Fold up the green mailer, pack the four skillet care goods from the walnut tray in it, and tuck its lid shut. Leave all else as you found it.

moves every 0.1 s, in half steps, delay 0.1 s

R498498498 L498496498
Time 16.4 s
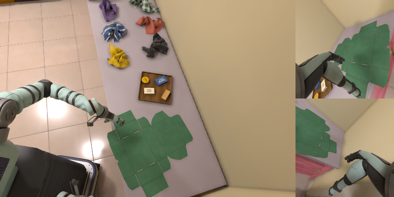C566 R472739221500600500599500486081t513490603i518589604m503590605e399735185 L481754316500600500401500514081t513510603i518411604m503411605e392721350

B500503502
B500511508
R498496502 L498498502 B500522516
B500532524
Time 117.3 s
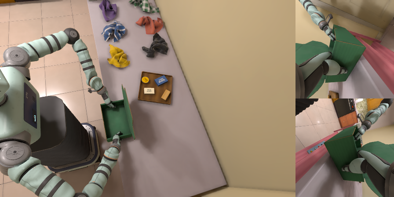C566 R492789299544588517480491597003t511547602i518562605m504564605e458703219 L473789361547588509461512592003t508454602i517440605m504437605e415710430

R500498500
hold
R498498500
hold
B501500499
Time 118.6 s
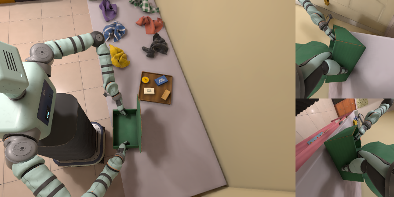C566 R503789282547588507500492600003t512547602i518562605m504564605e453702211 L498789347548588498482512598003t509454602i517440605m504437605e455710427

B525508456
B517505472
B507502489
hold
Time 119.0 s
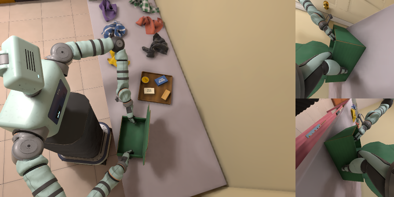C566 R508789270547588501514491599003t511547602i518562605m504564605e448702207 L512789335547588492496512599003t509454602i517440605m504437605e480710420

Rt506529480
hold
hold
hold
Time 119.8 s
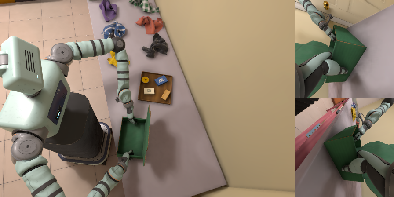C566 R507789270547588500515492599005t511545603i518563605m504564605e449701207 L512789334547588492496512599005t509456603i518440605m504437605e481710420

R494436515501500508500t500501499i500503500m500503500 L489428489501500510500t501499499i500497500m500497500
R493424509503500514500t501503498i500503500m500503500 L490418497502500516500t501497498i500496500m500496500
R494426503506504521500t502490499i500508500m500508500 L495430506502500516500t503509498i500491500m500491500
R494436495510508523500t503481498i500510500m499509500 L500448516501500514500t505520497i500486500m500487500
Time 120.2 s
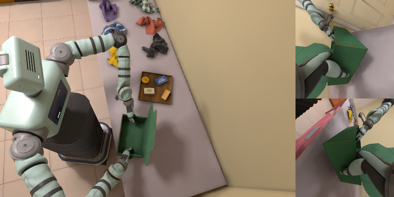C566 R507777273542591501515492598016t510537605i518565605m504567605e451688209 L510776333540591493494510599016t508464605i518437605m504434605e483695418

R497452486517516526500t503475497i500506500m499506500 L505468533501498512500t506532497i500483500m500483500
R500464478523526531500t501484500i500501500m499501500 L509482551501494510500t503530500i500485500m499482499
R499472472529532533500t500493501i500498500m500498500 L514492576501490512500t500523501i500484497m499483497
R499476470531536533500i500496500m500496500 L518498598501488514500i500490498m500491498
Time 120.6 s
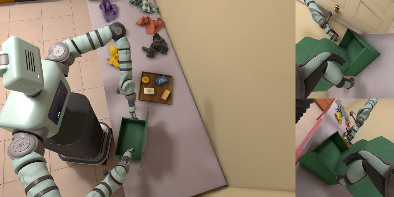C566 R506766270523597509530484594045t513516603i518573605m503574605e449677210 L511769340532595494491509599062t514491603i518418605m504415605e481682420

R499480468530538535500i500496500m500495500 L523500609501488514500i500496499m500498500
R497480468532536536500i500495500m500495500 L525502611503488514500i500502501m500502501
R498480466532536536500i500496500m500496500 L527504611502488516500i500504502m500504502
R500482466531538533500i500495500m500496500 L529506610502488516500i500504502m500504502
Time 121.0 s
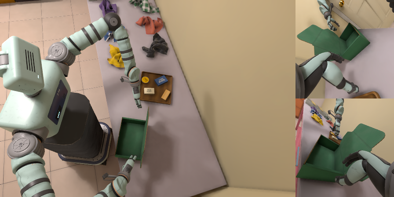C566 R505762263502596529560475576041t513515604i518569605m503569605e444677206 L516769363522597496482508598081t512504604i518409603m503407604e474674427

R501482468533538534500m500496500 L533508608503488514500i500504501m500504501e493500509
R503480470533540532500 L533512608503488514500i500505501m500504501e490518521
R507478475531542529500 L533514610502486516500i500504500m500505500e494528519
R512476477532542525500 L531512604503488514500m500505500e498534516
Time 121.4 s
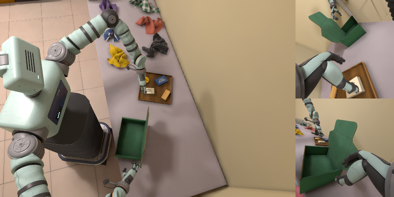C566 R505758257491584553585479548037t513515604i518564605m503565605e440677204 L523771387510599498472504596077t512504604i518415605m503412605e472673431

R520474482532544521500 L525512585501490510500e498538516
R528472485532548519500 L519516564501492508500m500502500e501542514
R533472489531550515500e492504495 L512524539502494504500e503542508
R539470494529550511500e479524486 L504530519502496502500e502538502
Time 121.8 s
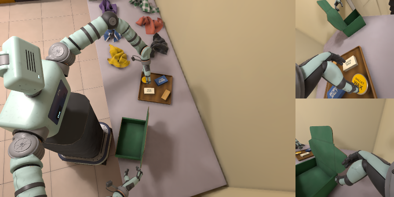C566 R510752253499567574599488511036t513515604i518564605m504564605e436679201 L529775407501600499464501593074t512504604i518418605m504417605e471681434

R539470496527548511500e472542479 L499520506
R535472494523544510500e472548479
R518482498514526505500e483534488
hold
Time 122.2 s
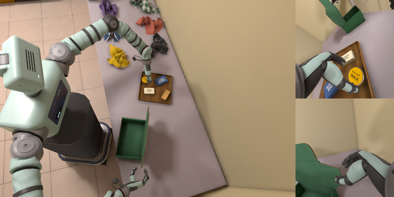C566 R520745252523552582597499474036t513515604i518564605m503564605e431685198 L530780409499600500463500593074t512504604i518418605m504417605e471686435

R498496500 L498498500
R498498500
hold
hold
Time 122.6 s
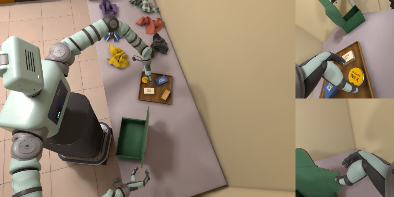C566 R521745252525550583596500471036t513515604i518564605m503564605e430687197 L530780409500600500463500593074t512504604i518418605m504417605e471686435

hold
R496498500 L498496498
R494498499
L498496498
hold
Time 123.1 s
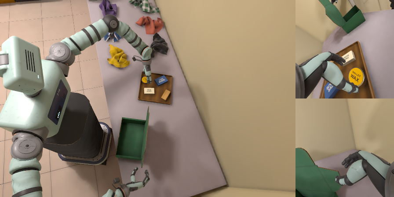C566 R520745252525550583596500471036t513515604i518564605m503564605e429687197 L530780409500600500463500593074t512504604i518418605m504417605e471686435

hold
L492520503500502500500
L489542507500504498500e499542506
L493546505e500546504
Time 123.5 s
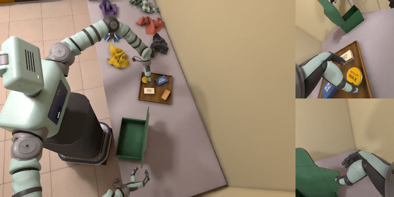C566 R520745252525550583596500471036t513515604i518564605m503564605e429687197 L529783409500600500464500593074t512504604i518418605m504417605e471687435

L496542504
L496524500
L496504500500500500500
L498496500
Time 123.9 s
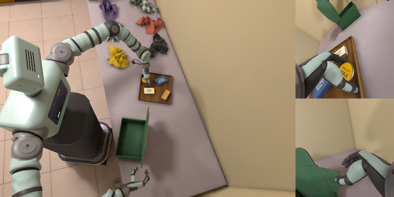C566 R520745252525550583596500471036t513515604i518564605m503564605e429687197 L528791410500600500464500593074t512504604i518418605m504417605e471695435

hold
Lt500495501i500504500m500503500
Lt500493501i500506500m500505500
Li500506500
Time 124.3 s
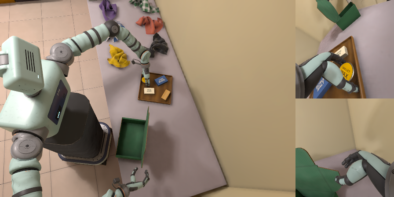C566 R520745252525550583596500471036t513515604i518564605m503564605e429687197 L528791410500600500464500593070t512502604i517420605m504419605e472695435

Lt500496500i500506500m500505500
Lt500497500i500506500m500505500
Lt500497500i500506500m500505500
Lt500497500i500506500m500505500
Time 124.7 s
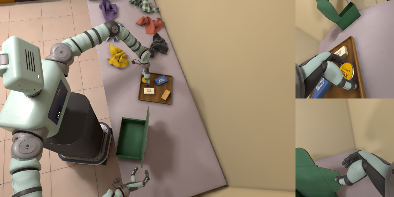C566 R520745252525550583596500471036t513515604i518564605m503564605e429687197 L528791410500600500464500593057t513496605i517428605m504425605e472695435

Lt500497500i500505500m500505500
Lt500502500i501500500m500505500
Li500499500m500505500
Lm500505500
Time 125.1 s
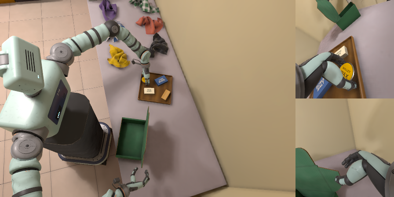C566 R520745252525550583596500471036t513515604i518564605m503564605e429687197 L528791410500600500464500593053t512496605i518430605m504431605e472695435

Lt500495500i500503500m500500499
Lt501488500i500507500m500500499
Lt501483499i500510499m500502499
L498492500t501486499m500504499
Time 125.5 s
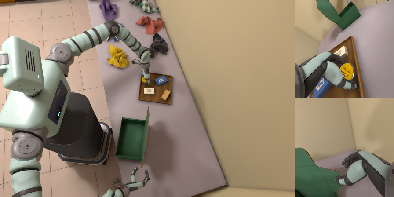C566 R520745252525550583596500471036t513515604i518564605m503564605e429687197 L528791410500600500464500593051t513495605i518432605m504431605e472695435

L498472500i499510499m500506499
L498450500t500487499
L498438500
L498438500t500486499
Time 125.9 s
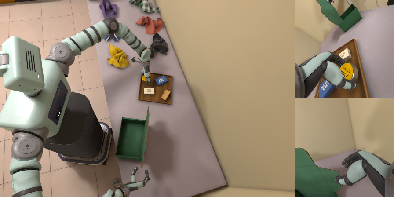C566 R520745252525550583596500471036t513515604i518564605m503564605e429687197 L529784410500600500464500593050t513495605i517432605m503432605e470691436

L496462500
L498486500
hold
hold
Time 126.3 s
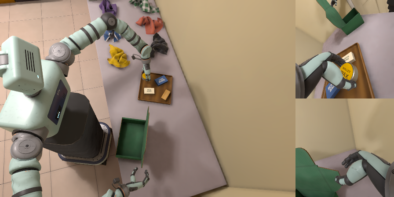C566 R520745252525550583596500471036t513515604i518564605m503564605e429687197 L528777410500600500464500593050t513495605i517432605m503432605e469685437

hold
hold
L491492471500502500500e500500500
L488488438
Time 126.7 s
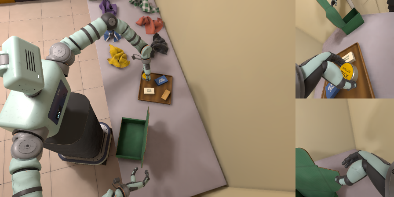C566 R520745252525550583596500471036t513515604i518564605m503564605e429687197 L528777409500600500464500593050t512495605i517432605m503432605e469685437

L485484412500504500500
L481480393500506500500
L480480383500506500500
L480480381500506500500
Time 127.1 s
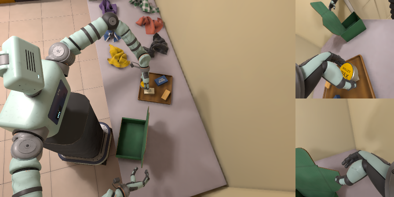C566 R520745252525550583596500471036t513515604i518564605m503564605e429687197 L525774388500600500468500595050t512495605i517432605m503432605e471681434

L478480383498506500500
L478480383498504500500
L480482383498504500500
L482484383500506500500
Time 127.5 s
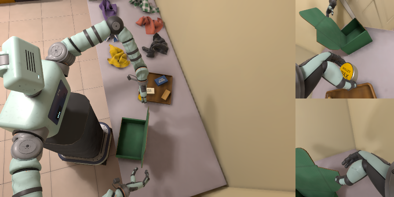C566 R520745252525550583596500471036t513515604i518564605m503564605e429687197 L521771362500600500471500596050t512495605i517432605m503432605e479675421

L484486382500506500500
L484490382498506500500
L486492382498506500500
L490494382
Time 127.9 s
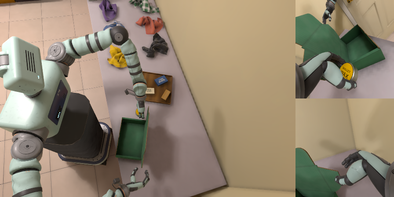C566 R520745252525550583596500471036t513515604i518564605m503564605e429687197 L518769335500600500476500597050t512495605i517432605m503432605e486672402

L490496384500504498500
L492496389498506498500
L492496407498504500500
L493500429498502500500
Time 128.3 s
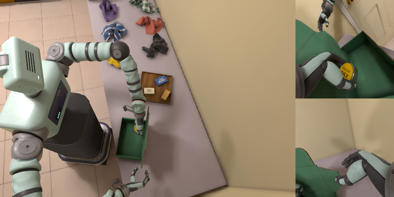C566 R520745251525550583596500471036t513515604i518564605m503564605e429687197 L516769310500600500479500598050t512494605i517432605m503432605e488672379

L496510457498502498500
L498524480
L499546494
L498564500
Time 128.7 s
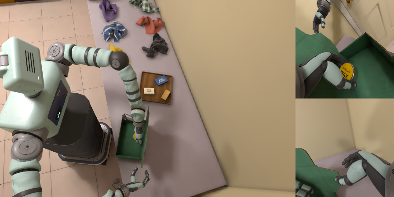C566 R520745251525550583596500471036t513515604i518564605m503564605e429687197 L516773301500600500480500598050t512495605i517432605m503432605e488676369

L498564502
L498556502
L498544502500500500500
L498532504
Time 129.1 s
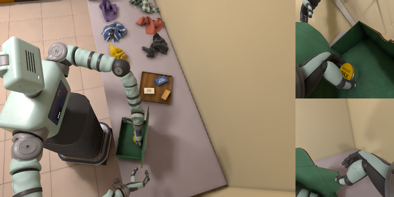C566 R520745251525550583596500471036t513515604i518564605m503564605e429687197 L516788300500600500480500598050t512495605i517432605m503432605e489689368

L498516504
hold
hold
hold
Lt499486499i500509499m500505500
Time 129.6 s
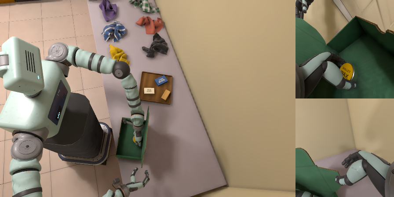C566 R520745252525550583596500471036t513515604i518564605m503564605e429687197 L516791300500600500480500598050t512495605i517432605m503432605e489694368

hold
L500496504
hold
L498496504
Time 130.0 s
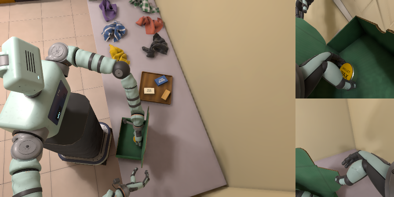C566 R520745252525550583596500471036t513515604i518564605m503564605e429687197 L516791301500600500480500598050t511494604i518432605m503432606e489694368

R498496504
hold
Lt501493500i500505500m500503500
Lt501500500i500501500m500501500
Lt500501500i500499500m500499500
Lt500501500i500498500m500498500
